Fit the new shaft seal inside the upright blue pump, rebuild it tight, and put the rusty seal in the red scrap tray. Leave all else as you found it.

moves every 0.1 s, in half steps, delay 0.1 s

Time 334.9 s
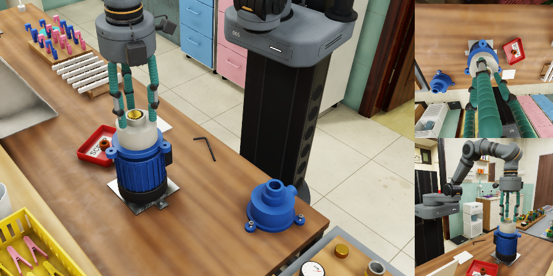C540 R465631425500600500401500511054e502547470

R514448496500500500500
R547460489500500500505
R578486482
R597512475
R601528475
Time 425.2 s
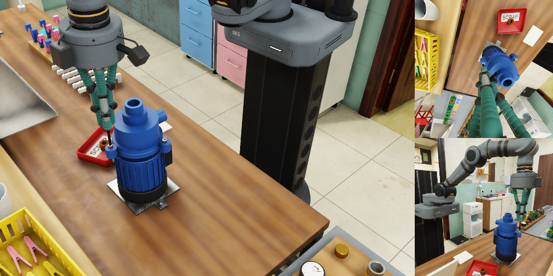C540 R454629414499600500448500585004e485558465

R501500502502384499500
R501500502502384499500
R500500500501382502500
R500500500501382502500
R501500502501382502500
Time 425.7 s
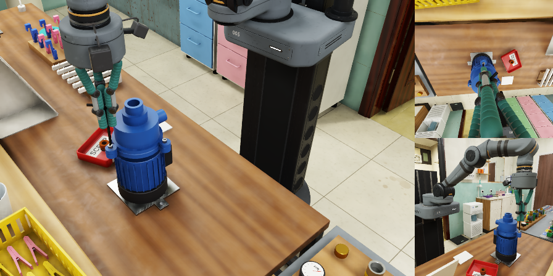C540 R454629415499600500400499491004e484559465

R499502503500384500500
R498500501502384499500
R500500500501384502500
R500502500501382502500
R498502501501390502500
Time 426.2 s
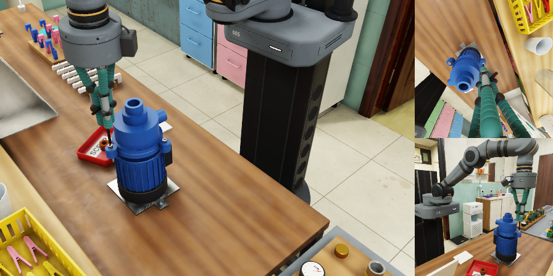C540 R454629415500600500464500407004e483559466

R497508499500432500500
R499512498500484500500
R502508499500546500500
R503506501500594500500
R503506501499614498500
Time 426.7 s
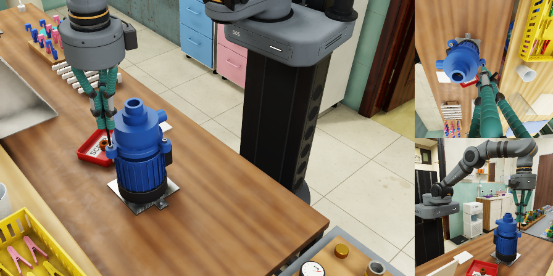C540 R453630415499600499480499402004e483559466

R502506499501618497500
R502506499500618496500e496508498
R502506499499618498500
R502506499499618498500
R502506499498618497500
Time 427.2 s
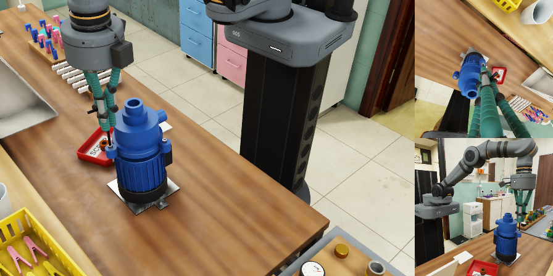C540 R453630415498600500404498474004e483559466

R503506498498618497500
R502506496499618498500
R502506496501618497500
R501506497498618497500
R501506497498618497500
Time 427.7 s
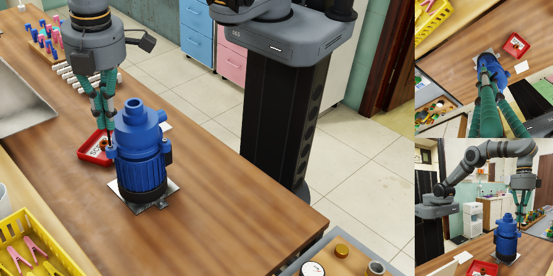C540 R453630415499600500434499575004e485558465

R501506497499618498500
R501506497499618498500
R501506497499618498500
R501506497499618498500
R501506497499618498500e502498499
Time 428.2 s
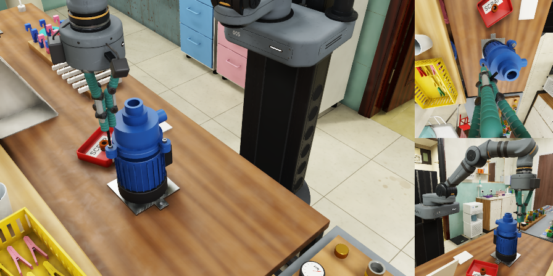C540 R453630415500600500538500593004e486558463

R501506497500618500500
R499506498499618498500
R499506498499618498500
R499506498499620498500
R500506500500618500500
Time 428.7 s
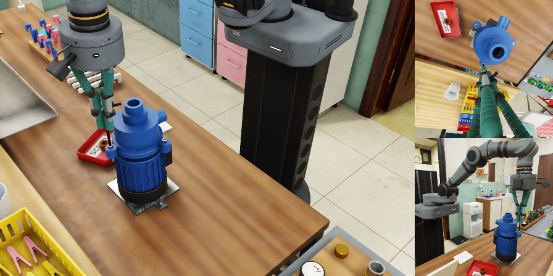C540 R453630415500600500600500508004e487558463

R500506500500618500500
R500506500500620500500
R500506500499612498500
R500506500501568497500
R500506500502524499500
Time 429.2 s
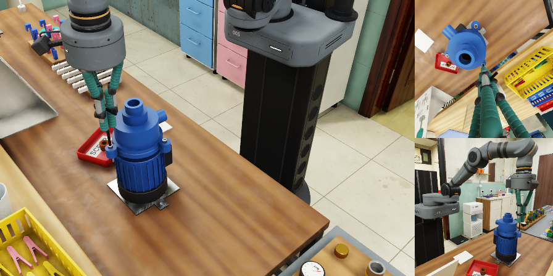C540 R453630415499600499557500418004e490559461

hold
R500506500500502500500
hold
hold
R500498500502504499500
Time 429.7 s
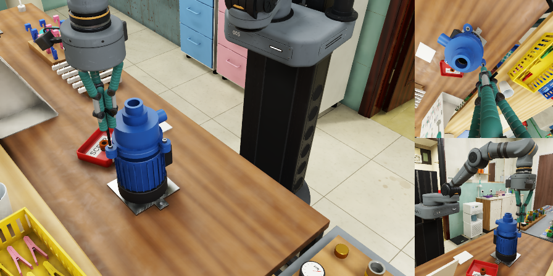C540 R453630415499600499553500415004e490559461

R500494500502498499500
R498492501500456500500
R498496501500410500500
R500498500500392500500
R499500498500388500500
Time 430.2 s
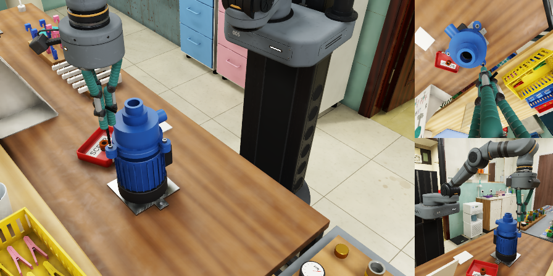C540 R453629415500600500585500447004e488559462

R501500497500390500500
R501500497498390501500
R499500498498390501500
R500500500501390502500
R502500499501388502500
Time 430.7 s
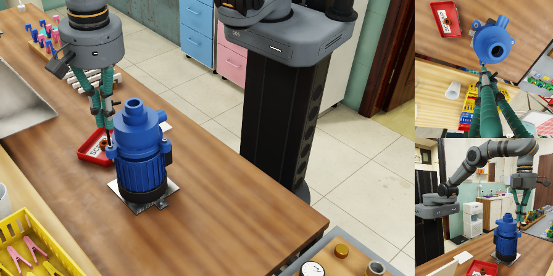C540 R453629414500600500588501548004e486558463

R502500499500388500500
R502500499500388500500
R500504500500398500500
R500508500500436500500
R500510500500486500500
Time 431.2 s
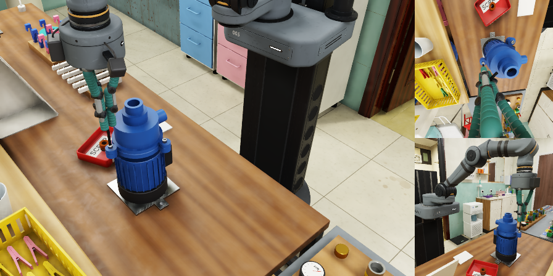C540 R453630414500600500508500600004e485558464

R500508500500544500500
R500508500501588497500
R500508500501608497500
R500508500502612499500
R500508500502610499500
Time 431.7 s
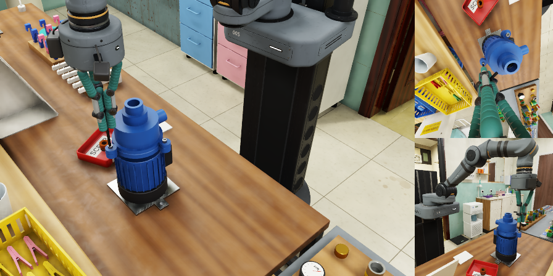C540 R453630414500600499564501577004e486558464

R501508502501612497500
R501508502501614497500
R501508502501612497500
R503508501501610497500
R503508501501612497500
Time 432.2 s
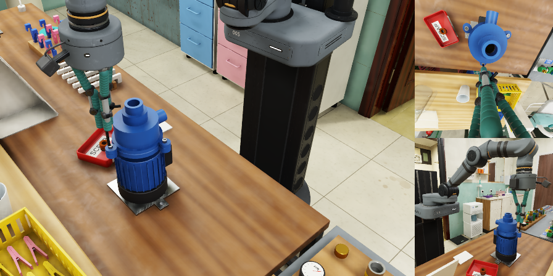C540 R453630415500600499599500484004e488558463

R503508501501612497500
R503508501501606497500
R504508500502566499500
hold
R502508499501504497500
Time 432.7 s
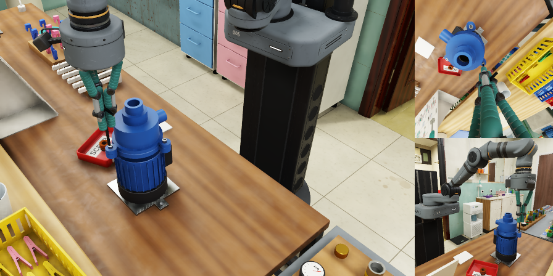C540 R453630415498600500557501418004e490558461

hold
R502508499501502497500
hold
hold
R502496499
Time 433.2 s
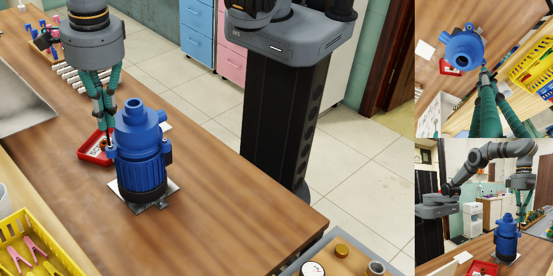C540 R453630415499600500556500417004e490559461

R503484501502496499500
R496480505500472500500
R491484512500444500500
R486490520500418500500
R485496523500398500500
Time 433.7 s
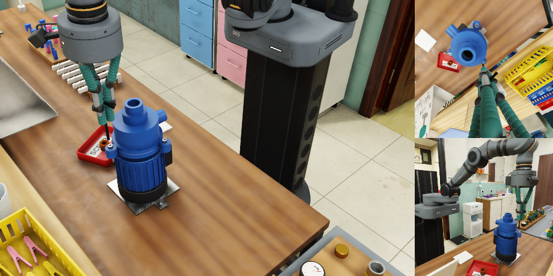C540 R452626417500600500578500438004e488557464

R486500524500388500500
R484498524501388502500
R485498525501388502500
R489498525500386500500
R497500527500388500500
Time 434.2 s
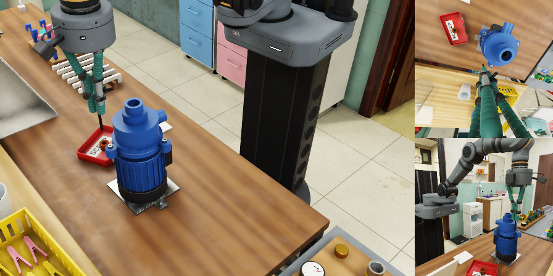C540 R448626423500600500592500539004e484553470

R506500529501388502500
R510500529501388502500
R513500530502386499500e497480534
R509500532502386499500e495482535
R509500532502386499500e501482532
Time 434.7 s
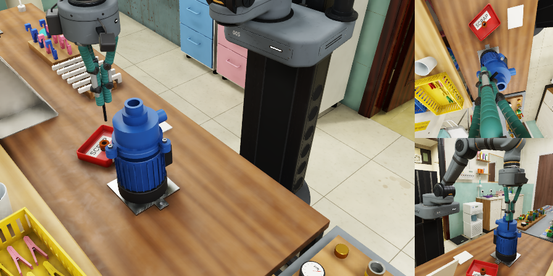C540 R450626431499600500509500600004e485546480

R517500525500388500500e503484528
R520500518501388502500
R524500516503388501500
R527500514502388499500
R528500511502386499500
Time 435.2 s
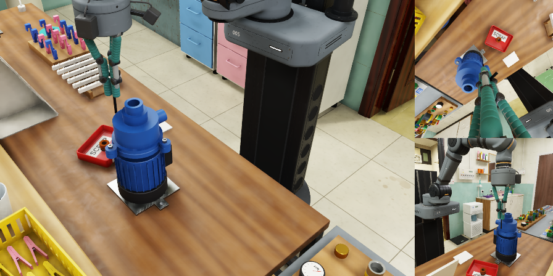C540 R455626437499600500416499554004e487542487

R528500511502388499500
R525502511501388502500
R521502511501386502500
R513500506502386499500
R504500502502388499500
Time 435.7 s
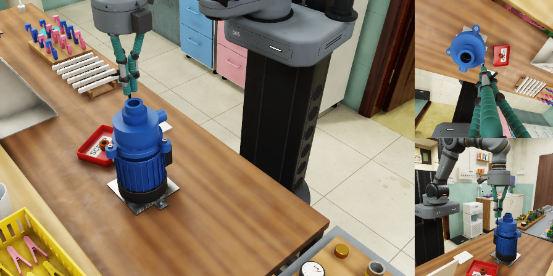C540 R461626440499600500413499451004e489540491

R500502500500388500500
R500500500501388502500
R500500500501390502500
R500500500501402502500
R497500499500426500500
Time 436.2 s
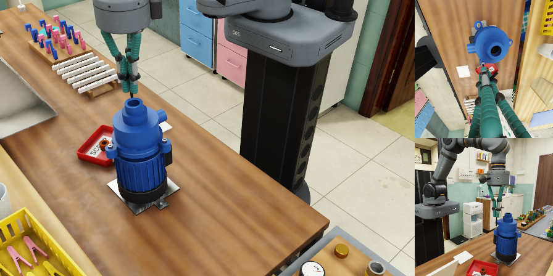C540 R461626440500600500499500400004e488541492

R498500501500450500500
R500500500500470500500
R500500500500484500500
R500500500500492500500
hold
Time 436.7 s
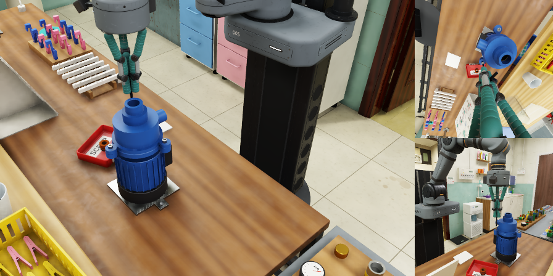C540 R461626441500600500535500406004e488541492

hold
R502508499500502500500
R503514501500504500500
R503516501
R500512500498510501500
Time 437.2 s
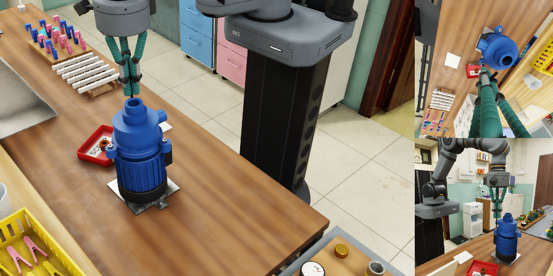C540 R461629441500600500534500406004e487542492

R500508500500550500500
R500510500499592498500
R500510500501610497500
R500510500501614497500
R500510500501616497500
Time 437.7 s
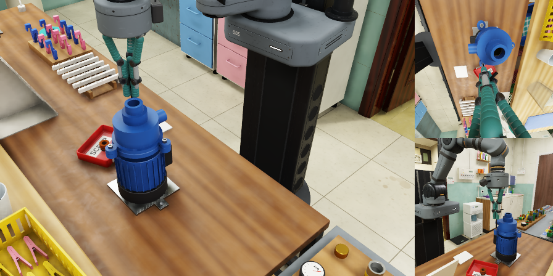C540 R461629440499600499466499406004e489541492

R500510500501616497500
R500510500501618497500
R503510501501616497500
R503510501501616497500
R503510501500616496500e498502497
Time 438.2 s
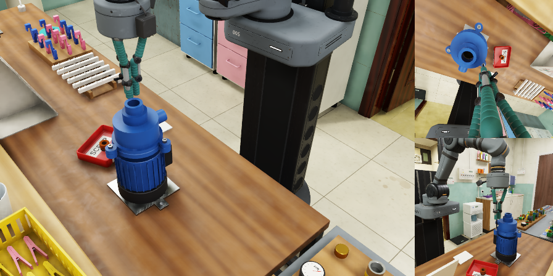C540 R461629440498600499401498487004e491540490

R503510501500616496500
R503510501500616496500
R504510500500618496500
R503510498500618496500
R503510498500616496500
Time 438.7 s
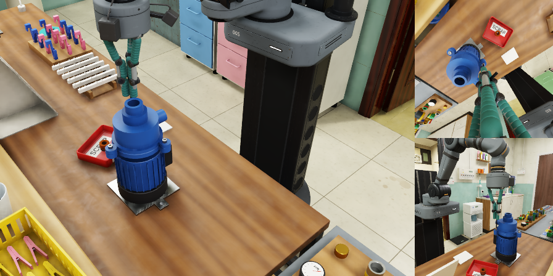C540 R461629441499600499444500583004e492539489

R502508499501616497500
R503508498499616498500
R503508498499616498500
R502510499498616497500
R501508497499616498500
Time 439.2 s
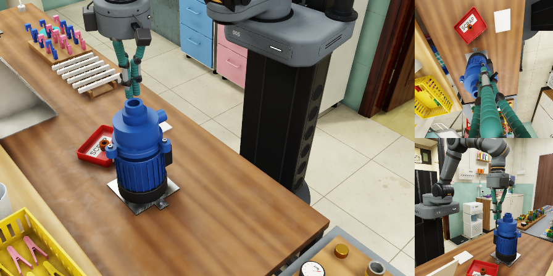C540 R461629441499600500548501588004e494539487

R502508499499616498500
R502508499499614498500
R502508499499614498500
R502508499501616497500
R502508499501616497500
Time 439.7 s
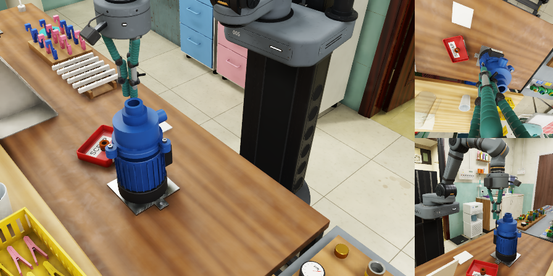C540 R461629441499600499600501498004e497538485

R502508499501608497500
R500508500499568498500
hold
R500508500502504499500
hold
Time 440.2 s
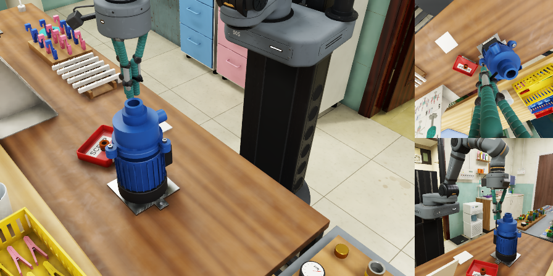C540 R461629441499600499579500439004e499539484

hold
R500500500500502500500
R500494500500496500500e494498506
R500492500502454499500
R498496501500410500500
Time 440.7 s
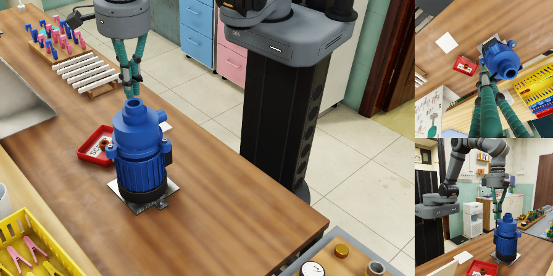C540 R461628440499600500583501444004e498539484

R500500500500392500500
R502500499500388500500
R500500500501388502500
R500500500500388500500
R500500500500388500500
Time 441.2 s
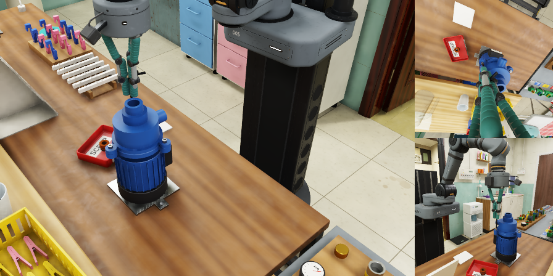C540 R461628440499600500590501543004e495539486

R500500500500388500500
R500500500500388500500
R502500499500386500500
R500500500500386500500
R500500500501386502500
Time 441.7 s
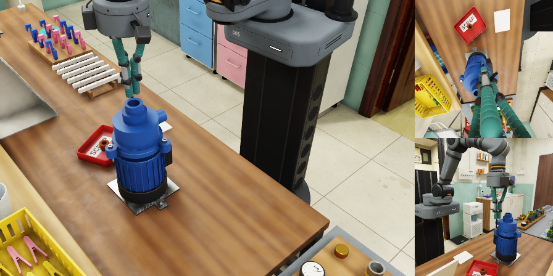C540 R462628440500600500505500600004e493539488

R500500500500388500500
R500500500500388500500
R500500500500386500500
R500500500501386502500
R500500500501388502500
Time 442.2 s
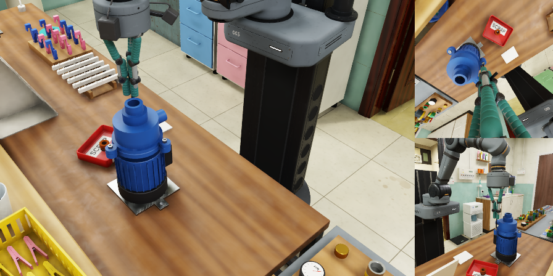C540 R461628440500600500414500551004e491540490

R500500500500388500500
R501500502500386500500
R501500502500386500500
R500500500501388502500
R499500498501388502500
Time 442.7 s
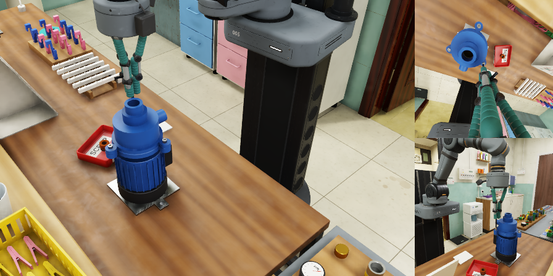C540 R462628441500600500414500448004e489540491

R500500500501386502500
R500500500500386500500
R498502501500388500500
R500504500501396502500
R500508500499436503500
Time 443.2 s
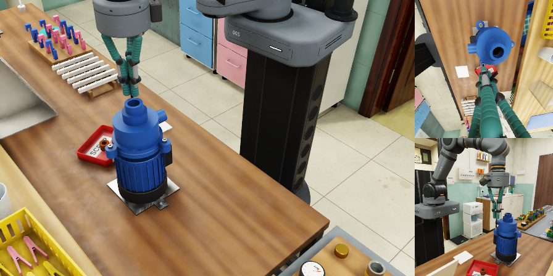C540 R461629441500600500505500400004e488541492

R500510500500486500500
R500506500499546498500
R502502499499594498500
R503502501499614498500
R503502501499616498500
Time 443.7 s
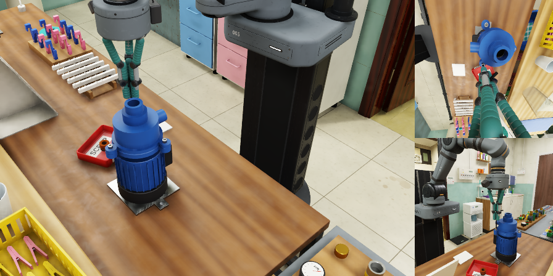C540 R461630441499600499476499403004e488541492

R502502499501616497500
R502502499500618496500
R502502499498616497500e499502498
R503502501499616498500
R502502499499616498500
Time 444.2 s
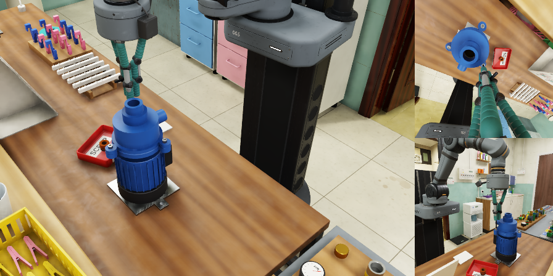C540 R461630441499600500402499479004e490540491

R502502499498616497500
R502502499498618497500
R502502499498618497500
R503502498499616498500
R503502498499616498500
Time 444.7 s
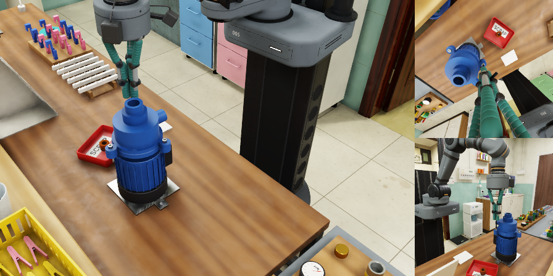C540 R461630441499600500438500579004e491540489

R502502499498618497500
R502502499498616497500
R502502499499616498500
R502502499499616498500
R502502499499616498500e502498496
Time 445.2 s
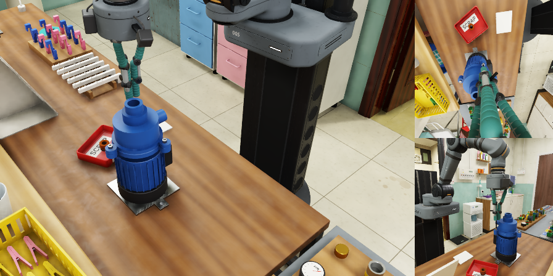C540 R461630441499600500544500590004e494539487

R501502497499616498500
R501502497499616498500
R502502499499616498500
R502502499499616498500
R500502500499616498500
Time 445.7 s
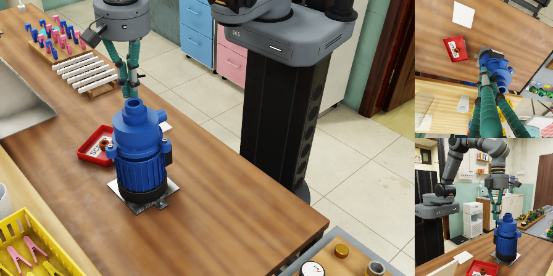C540 R461630441499600500600501501004e496539485

R500502500499618498500
R500502500500608500500
R500500500500568500500
hold
hold
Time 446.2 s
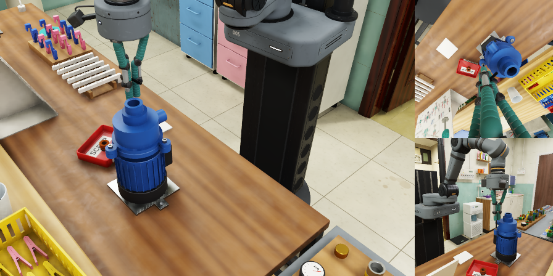C540 R461630441499600500565500424004e499539484

hold
R500494500500502500500
R500488500500496500500
R500490500500452500500
R499496498501406502500
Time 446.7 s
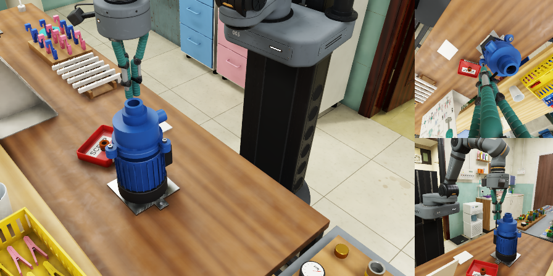C540 R461629441499600500570500428004e498538484

R499500498501386502500
R500500500500386500500
R500500500500384500500
R497500499500384500500
R499500498500382500500
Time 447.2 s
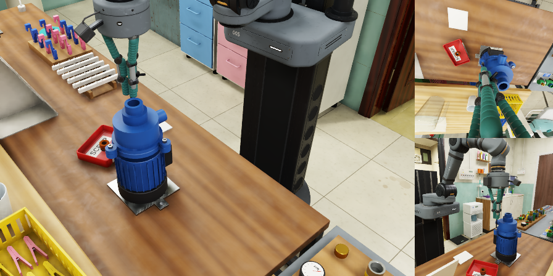C540 R461628440499600500596501528004e495539486

R500500500500384500500
R500500500501382502500
R502500499501384502500
R502500499500384500500
R500500500500384500500
